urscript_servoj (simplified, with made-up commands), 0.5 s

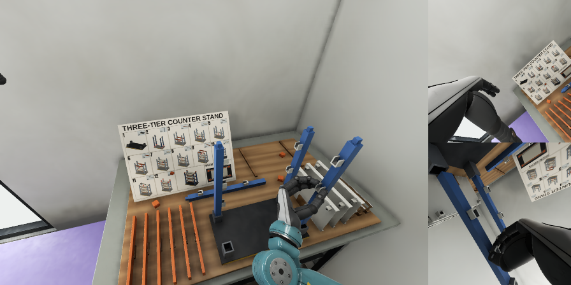R joints -2 31 -43 132 -87 -98 -31, 325 -349 1079, 6 -94 32, 100 4 -7, 9, tips 19 35 123, 23 59 123, 7 58 122. L joints 115 45 -55 108 85 -115 59, 418 221 1355, 0 0 -100, -100 0 0, 96, tips 15 12 123, 21 -106 124, 4 -106 125. Torso joints 369. Base. Head -16 38. Camera 131 -24 1438, 76 -22 -61, -27 -96 0
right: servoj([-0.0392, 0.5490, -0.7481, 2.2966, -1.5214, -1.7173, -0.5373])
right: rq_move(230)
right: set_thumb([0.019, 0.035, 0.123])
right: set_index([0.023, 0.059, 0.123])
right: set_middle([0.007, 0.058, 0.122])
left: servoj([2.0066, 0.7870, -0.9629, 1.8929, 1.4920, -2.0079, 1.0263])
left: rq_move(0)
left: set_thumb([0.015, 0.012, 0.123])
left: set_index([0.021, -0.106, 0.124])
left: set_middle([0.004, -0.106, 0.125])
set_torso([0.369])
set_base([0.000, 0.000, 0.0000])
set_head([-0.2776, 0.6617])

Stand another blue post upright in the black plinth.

right: servoj([-0.0622, 0.5096, -0.7078, 2.3128, -1.5112, -1.6875, -0.5839])
right: rq_move(255)
right: set_thumb([0.020, 0.057, 0.114])
right: set_index([0.021, 0.048, 0.119])
right: set_middle([0.005, 0.049, 0.118])
left: servoj([2.0094, 0.7858, -0.9621, 1.8905, 1.4929, -2.0097, 1.0257])
set_torso([0.368])
set_base([0.000, 0.000, 0.0001])
